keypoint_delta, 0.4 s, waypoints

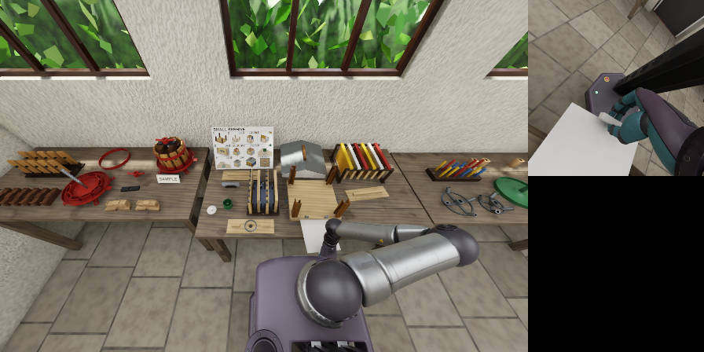R 319 965 250, -2 95 31, 5 31 -95, 10, tips 14 34 124, 24 58 125, 7 59 125, -10 43 56, -22 42 51. Base. Head 0 52. Camera 1758, 0 79 61, 100 0 0

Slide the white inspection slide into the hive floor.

R486503590500505489497498508t503523491i498491497m499489495r500500500l501499501 B500500500
